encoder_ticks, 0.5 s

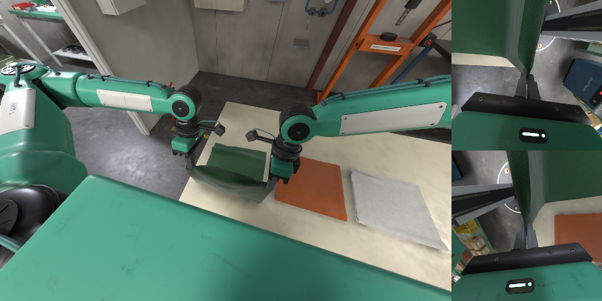R joints 109 25 -111 127 115 -68 2, 337 -54 1058, -29 0 -96, 96 0 -29, 4. L joints 91 56 -94 136 105 -90 -10, 334 211 1053, -30 -1 -95, -95 -1 30, 4. Torso joints 710. Base. Head 17 54. Camera 124 23 1491, 55 17 -82, 30 -95 0
3287,2332,787,3496,3352,1270,2067,4,3084,2688,973,3598,3240,1026,1934,4,710,0,0,2048,2245,2668

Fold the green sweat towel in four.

3269,2331,778,3419,3357,1245,1996,0,3071,2672,972,3520,3230,1014,1873,0,709,0,0,2048,2244,2668
